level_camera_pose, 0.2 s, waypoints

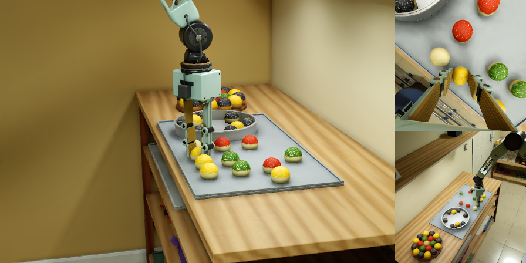R -10 591 1838, 0 100 0, 72 0 -69, 45. Base. Camera 630, -1 28 96, 100 2 0
R497648709500600500572500431045 B500500500

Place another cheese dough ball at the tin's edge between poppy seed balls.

R497647709500600500572500431044
